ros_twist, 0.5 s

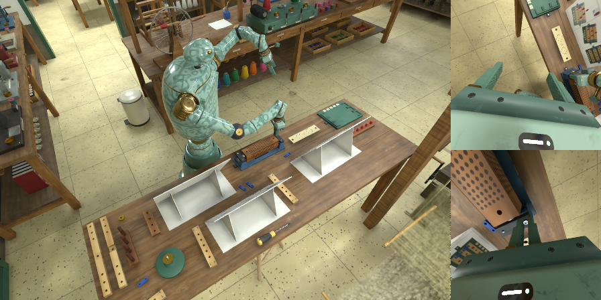R 539 7 88, 0 0 -100, -51 86 0, 10. L 463 313 355, 46 6 -88, 15 -99 1, 92. Base. Camera 588 -1213 1279, -21 64 -74, 97 25 -6

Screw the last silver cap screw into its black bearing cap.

right_twist: {linear: {x: 0.001, y: 0.002, z: 0.000}, angular: {x: 0.00, y: 0.01, z: -0.81}}
right_gripper: {position: 0.020}
left_twist: {linear: {x: 0.000, y: 0.000, z: 0.000}, angular: {x: 0.00, y: 0.00, z: 0.00}}
left_gripper: {position: 0.092}
cmd_vel: {linear: {x: 0.000, y: 0.000}, angular: {z: 0.000}}
